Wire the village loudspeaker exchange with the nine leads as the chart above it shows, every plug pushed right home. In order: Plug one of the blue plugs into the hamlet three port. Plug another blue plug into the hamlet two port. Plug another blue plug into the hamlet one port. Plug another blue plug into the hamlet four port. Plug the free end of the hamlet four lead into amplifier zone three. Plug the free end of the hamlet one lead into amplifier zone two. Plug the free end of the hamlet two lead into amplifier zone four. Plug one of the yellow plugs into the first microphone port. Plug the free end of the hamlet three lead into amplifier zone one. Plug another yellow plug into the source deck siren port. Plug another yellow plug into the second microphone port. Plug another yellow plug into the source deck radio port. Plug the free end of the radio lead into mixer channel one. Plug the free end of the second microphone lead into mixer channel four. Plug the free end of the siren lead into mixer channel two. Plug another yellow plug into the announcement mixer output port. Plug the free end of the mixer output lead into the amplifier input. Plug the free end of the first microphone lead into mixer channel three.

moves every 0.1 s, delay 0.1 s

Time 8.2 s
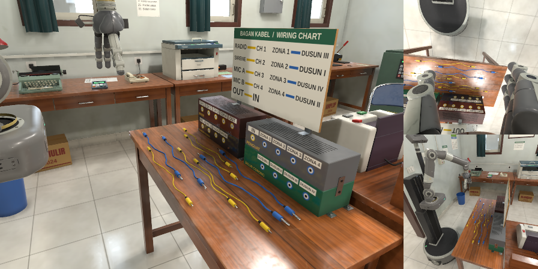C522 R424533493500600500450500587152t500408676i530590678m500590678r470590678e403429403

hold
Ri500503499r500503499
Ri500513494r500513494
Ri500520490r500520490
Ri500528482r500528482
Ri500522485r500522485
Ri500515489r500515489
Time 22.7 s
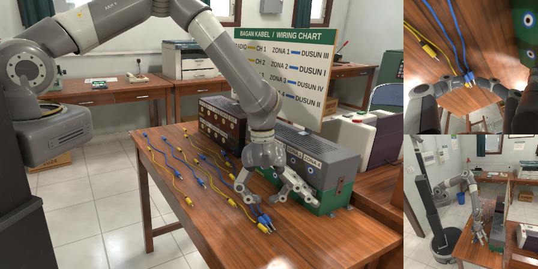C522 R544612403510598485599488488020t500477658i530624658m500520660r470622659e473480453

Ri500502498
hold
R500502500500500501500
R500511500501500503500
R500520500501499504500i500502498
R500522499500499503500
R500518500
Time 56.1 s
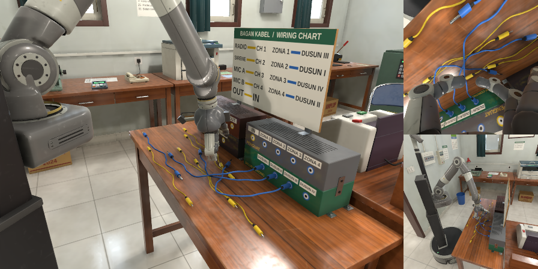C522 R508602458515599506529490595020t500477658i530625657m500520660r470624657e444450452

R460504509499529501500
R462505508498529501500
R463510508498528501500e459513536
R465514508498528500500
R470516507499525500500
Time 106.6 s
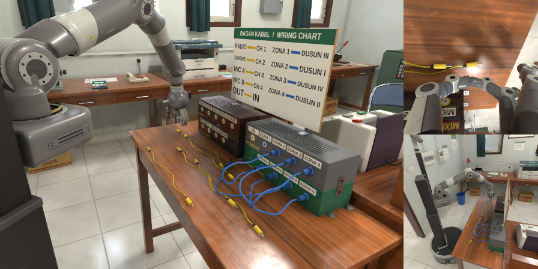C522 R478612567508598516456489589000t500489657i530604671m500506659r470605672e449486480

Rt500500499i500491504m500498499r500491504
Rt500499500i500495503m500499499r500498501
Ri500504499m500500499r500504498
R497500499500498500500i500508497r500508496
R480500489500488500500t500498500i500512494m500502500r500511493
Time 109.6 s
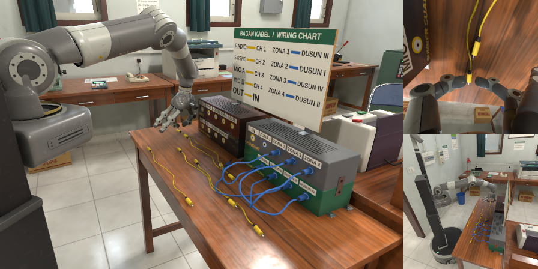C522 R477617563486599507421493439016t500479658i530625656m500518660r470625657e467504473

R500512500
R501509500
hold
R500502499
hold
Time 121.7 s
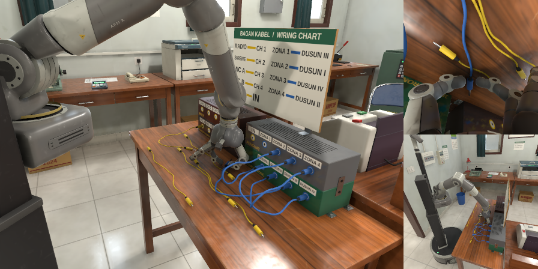C522 R524622473500599516411493545019t500478658i530625657m500520660r470622659e487477412

R500505501
hold
R500501500
hold
hold
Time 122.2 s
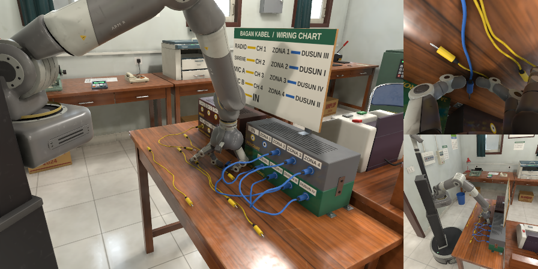C522 R524623473500599516411493545019t500478657i530625657m500520660r470622659e487478413

Rt500499501
Rt500501501m500498500r500503498
Rt500504501m500495500
hold
Rt500504500m500495500
Rt500503500m500495500
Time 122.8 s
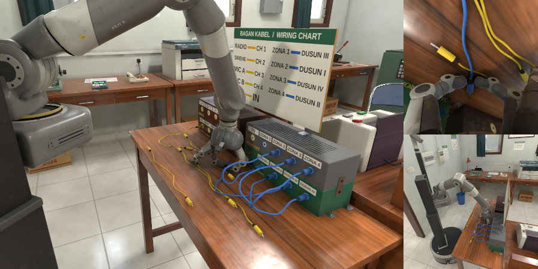C522 R524623473500599516411493545012t500481657i530625657m500516660r470624657e487478413

Rt500503500m500495500
Rt500503501m500495500
Rt500503501m500495500
Rt500499501m500499500
Rt500502499i500498502m500494497r500498502
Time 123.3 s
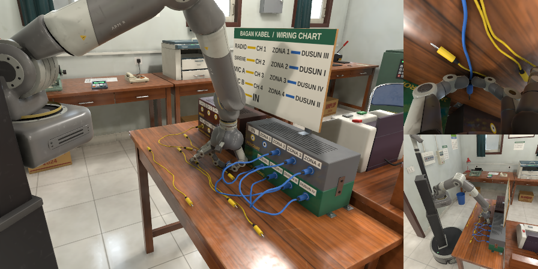C522 R524623473500599516411493545003t500484658i530625657m500511661r470625657e487478413

Rt500506496i500494505m500489493r500493506
Rt500509495i500493506m500485491
Ri500492506r500492506
R500497500t500508496i500492506m500488493r500492506
R500492500i500492506m500488493r500492506
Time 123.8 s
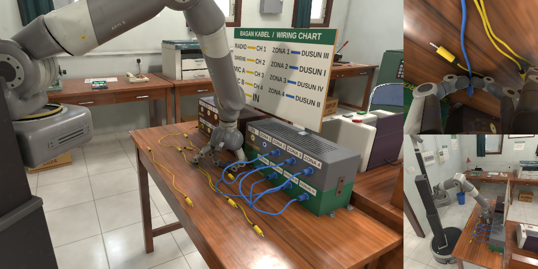C522 R524623473500599516411493545000t500485657i530617663m500508659r470617663e487478413

R501490499500501500500t500506497i500492505m500491495r500492505
R501489498500502500500t500504498i500492505m500494497r500492505
R503477493500506501500i500492505r500492505
R506462487499511502500i500492505r500492505
R507455478499515503500t500505498i500492505m500492496r500492505
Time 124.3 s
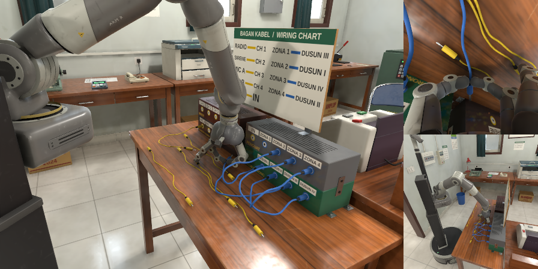C522 R525614471501599515414493551001t500485658i530605671m500509660r470605671e483469409

R507456472499518503500t500506497i500494503m500491495r500494503
R507460466499520503500t500507496m500489494r500496502
R507465461499522504500t500508496m500488493
R512478466499521504500i500498501m500487492r500498501
R519492476500519504500t500509495i500497501m500486492r500498501
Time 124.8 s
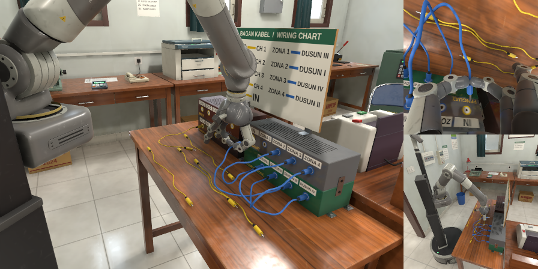C522 R528594455501599514436490576000t500485658i530598675m500509660r470598675e473457400

R518502489500514503500
R514507497500508502500
R508506501499504501500
Rt500507496i500499500m500489494r500499500
R501500501500500499500t500504498m500493497r500498500
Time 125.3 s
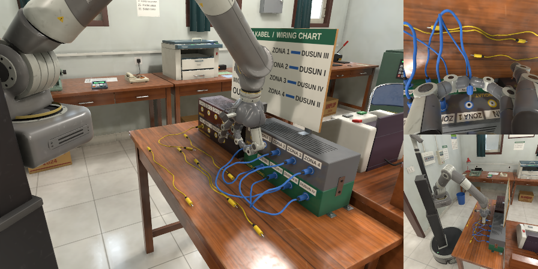C522 R536594449499599513456488589000t500485658i530595676m500508660r470596676e475459399

hold
Rm500494497
Ri500501500m500493496r500501500
R500500500
R503500501500502500500
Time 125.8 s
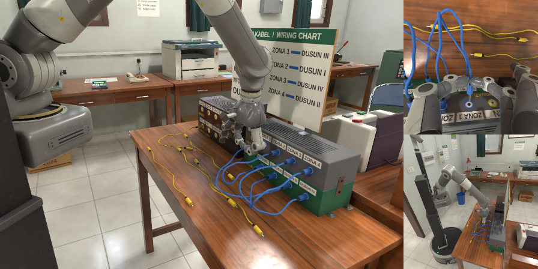C522 R536594449500599514456488589000t500485658i530595676m500509660r470595676e475459399

R508500504500505500500
R508500505500504500500
R505500503t500505497m500492496
R504500502m500493496r500499500
R504500502
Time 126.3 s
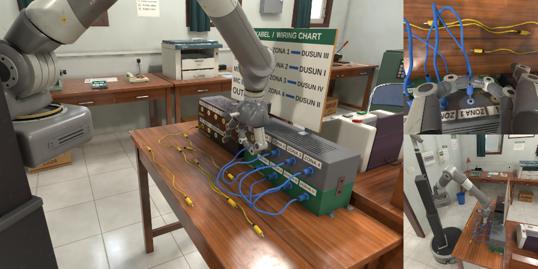C522 R540594451501599514460488591000t500485658i530595676m500509660r470595676e476461401

R504500503
R504500503
R505500503500499499500t500504498i500502499m500494497r500503499
R506500503501496499500
R506499504501492498500t500505497m500493496r500502499
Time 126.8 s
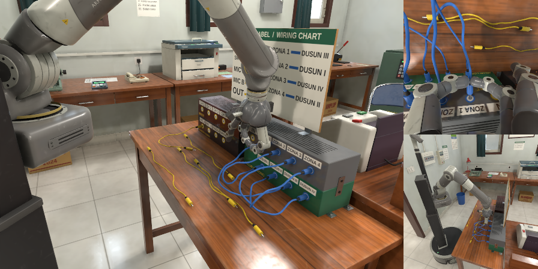C522 R542594452501599514458488590001t500485658i530595676m500509660r470595676e477462402

R507499504501489497500i500500499m500492495
R508498505501491497500t500506497m500491495
R508498506501494498500t500507496i500501500m500490494
R510497506r500501499
R512497507501498499500t500508496i500503499m500489494r500502499
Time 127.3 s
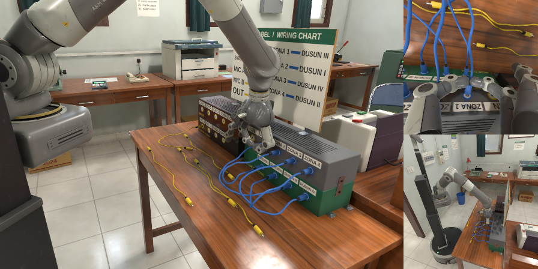C522 R545594453502599515446488583001t500485658i530597675m500509660r470596675e479464400

R512497507t500508495m500488493r500503499
R511497506t500509495m500487493
R509497505m500486492r500501500
R508497505t500510494i500499500r500498501
R505498503i500498501m500485491r500497501
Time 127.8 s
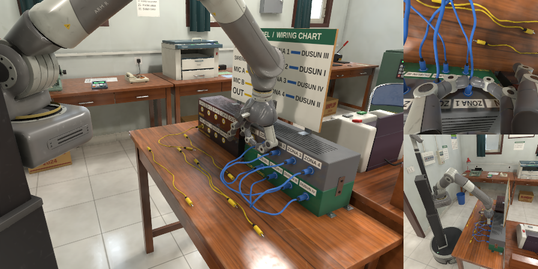C522 R546594454501599516446487583001t500485659i530599674m500509660r470599674e480466401

R501499502
R500499501i500497501r500497501
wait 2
Ri500501500m500486491r500501500
Rt500504496i500510495m500494495r500511495
Rt500498499i500522487m500505499r500522487
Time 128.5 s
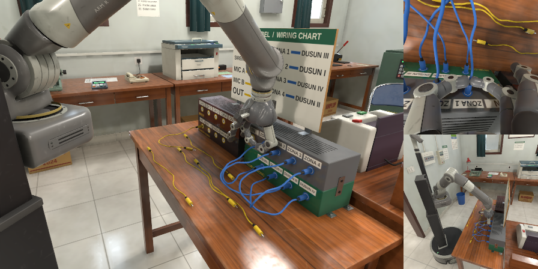C522 R546594454502599516445488583000t500485659i530595675m500508660r470596676e480465400

Rt500494500i500521487m500510500r500518489
Rt500494500i500517489m500510500r500516489
Rt500494500i500509493m500508501r500512491
Ri500507495m500503500r500509493
Rt500499500i500505496
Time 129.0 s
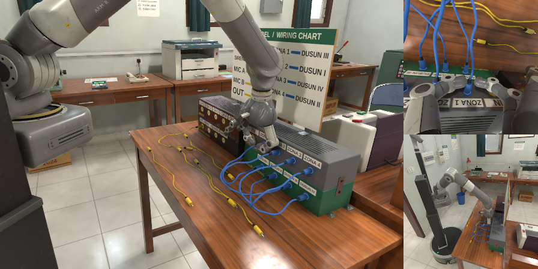C522 R547594455502599516445488583017t500479658i530620661m500519660r470622659e480465400

R497498499t500501500i500504497
R492494496
R486490494500499500500
R480488493500498500500
R473488493500496500500
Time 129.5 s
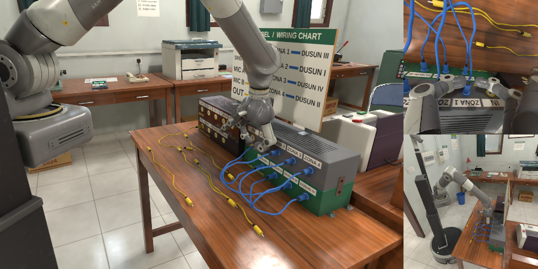C522 R542591453502599516444488582017t500479658i530625657m500519660r470625657e475460398

R460488496500493500500
R450490501500489500500
R448496512499486500500
R452504523499484500500
R458509534500482500500
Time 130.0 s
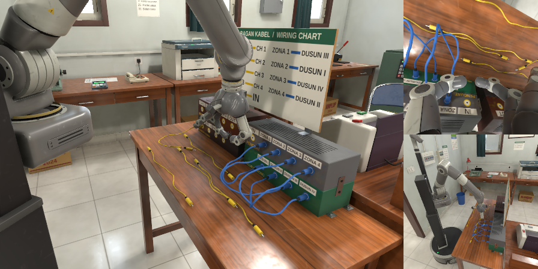C522 R518586455500599516429489570016t500479658i530625657m500519660r470625657e465449398

R464510539500481500500e506504516
R470510545500481500500
R475511548500481500500
R480511551500481500500
R484511552500481499500
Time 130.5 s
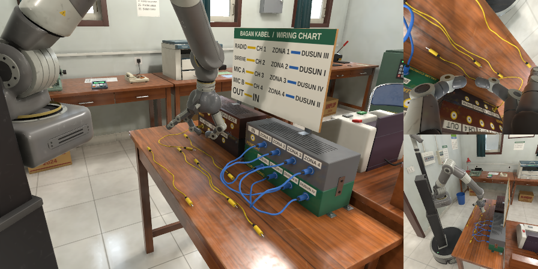C522 R501592479495599515409490540016t500479658i530625657m500519660r470625657e470454412

R487511553501482499500
R489511553501482499500
R491510553501482499500
R491510554501482499500
R491511554501482499500
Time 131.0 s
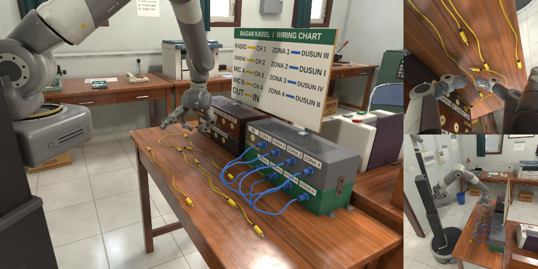C522 R494598509492599513401491505016t500479658i530625657m500519660r470625657e477467431

R490512553501482499500
R489515552501481499500
R488518549501482499500
R488520541501484499500
R489518531502487499500
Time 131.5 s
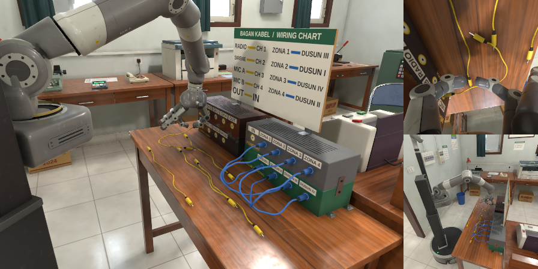C522 R489606535488599510404492473016t500479658i530625657m500519660r470625657e478482448

R493513520502491499500
R496508512501495499500
R498504506
R499501503501499500500
hold
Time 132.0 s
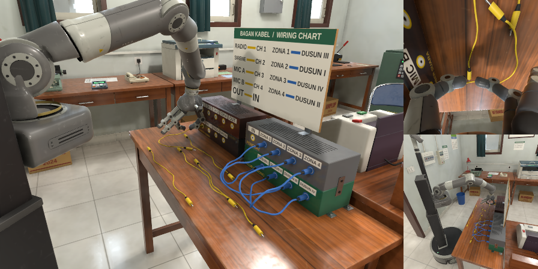C522 R486612545488599509409493458016t500479658i530625657m500519660r470625657e476492457

hold
R500510500
R500520500500499499500
R499523500
R499518500
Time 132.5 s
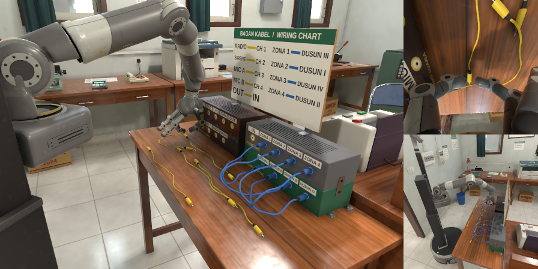C522 R486618546488599510410493457016t500479658i530625657m500519660r470625657e477496459

R500512499
R501508500
R500505500
hold
hold
